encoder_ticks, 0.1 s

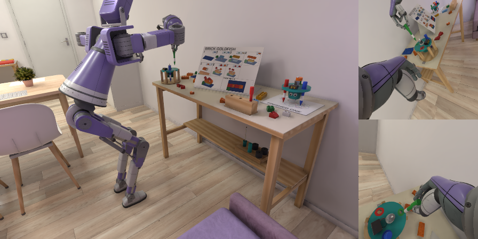R joints 127 8 -76 79 68 -76 39, 589 116 1007, -1 1 -100, 85 53 -1, 10, tips 16 33 124, 24 59 125, 6 58 125, -10 43 56. L joints 106 105 -72 117 114 -57 -34, 392 384 923, 1 0 -100, -75 66 0, 39, tips 15 -20 124, 24 -74 125, 7 -74 125, -10 -40 66. Torso joints 333. Base. Camera -316 -1212 1168, 51 75 -43, 81 -59 -6
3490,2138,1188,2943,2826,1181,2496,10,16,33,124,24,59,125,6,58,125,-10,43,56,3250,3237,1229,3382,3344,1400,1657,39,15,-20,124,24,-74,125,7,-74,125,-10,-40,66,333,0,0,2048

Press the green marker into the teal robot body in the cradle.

3485,2125,1184,2933,2815,1190,2500,0,17,47,119,23,53,123,6,51,122,-10,42,56,3250,3238,1228,3382,3345,1400,1656,39,15,-19,124,24,-74,125,7,-74,125,-10,-40,66,333,0,0,2048
